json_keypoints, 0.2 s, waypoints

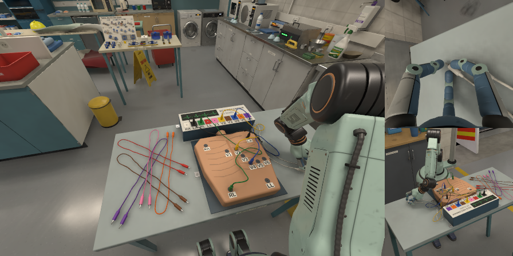R 248 -394 19, -49 -50 -71, 49 51 -70, 16, tips 0 -20 147, 14 4 144, -12 7 145. Base. Head -13 46. Camera 56 192 587, 68 -16 -72, -22 -97 0
{"arm": {"points": [307.6, -333.8, 104.8, 239.6, -403.2, 32.2, 257.3, -384.6, 6.8], "thumb": [0.0, -19.8, 146.6], "index": [14.1, 3.9, 144.4], "middle": [-11.8, 6.9, 144.7]}, "base": [0.0, 0.0, 0.000], "head": [-0.225, 0.799]}

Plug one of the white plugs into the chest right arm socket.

{"arm": {"points": [310.3, -330.0, 113.7, 242.0, -400.1, 41.7, 260.5, -380.8, 15.3], "thumb": [0.0, -19.9, 146.6], "index": [15.6, 6.9, 146.1], "middle": [-11.9, 7.1, 144.6]}, "base": [-0.1, 0.0, 0.000], "head": [-0.223, 0.799]}
